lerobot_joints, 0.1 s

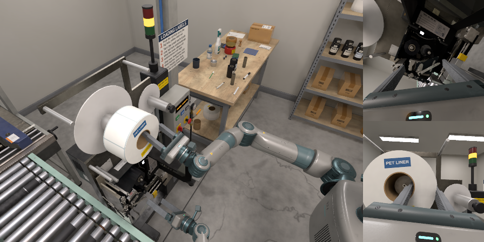R joints 98 10 -82 79 -12 -80 -92, 880 -36 1426, 92 -22 33, -19 -98 -11, 64. L joints 74 33 -95 101 -19 -53 -135, 826 71 1018, 95 -30 -7, -23 -53 -82, 128. Torso joints 696. Base. Camera 541 501 2043, 25 -68 -69, -94 -34 0
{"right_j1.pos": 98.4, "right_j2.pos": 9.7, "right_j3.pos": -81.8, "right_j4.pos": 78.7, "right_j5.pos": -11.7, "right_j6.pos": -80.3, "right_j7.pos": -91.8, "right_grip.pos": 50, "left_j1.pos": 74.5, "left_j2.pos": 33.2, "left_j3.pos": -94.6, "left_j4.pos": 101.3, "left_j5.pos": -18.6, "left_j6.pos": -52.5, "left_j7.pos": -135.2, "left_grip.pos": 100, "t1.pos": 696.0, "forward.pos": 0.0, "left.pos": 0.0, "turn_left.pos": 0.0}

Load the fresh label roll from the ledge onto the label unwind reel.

{"right_j1.pos": 98.0, "right_j2.pos": 8.5, "right_j3.pos": -81.7, "right_j4.pos": 76.4, "right_j5.pos": -14.9, "right_j6.pos": -80.7, "right_j7.pos": -88.8, "right_grip.pos": 43, "left_j1.pos": 74.4, "left_j2.pos": 33.3, "left_j3.pos": -94.6, "left_j4.pos": 101.5, "left_j5.pos": -18.7, "left_j6.pos": -52.6, "left_j7.pos": -135.2, "left_grip.pos": 100, "t1.pos": 696.7, "forward.pos": 0.1, "left.pos": 0.0, "turn_left.pos": 0.0}
